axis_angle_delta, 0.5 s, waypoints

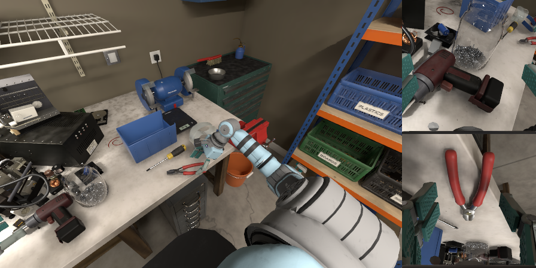R 423 -313 49, 30 41 -86, -88 47 -9, 75. L 535 246 133, 43 -85 -29, -81 -51 30, 120. Camera 84 -53 629, 56 -46 -69, -64 -77 0

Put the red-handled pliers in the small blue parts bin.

right position: 0.4 0.5 -2.2; rotation: -0.82 -0.27 -0.51 0.4
left position: 0.0 0.0 0.0; rotation: -0.98 -0.18 -0.08 0.1
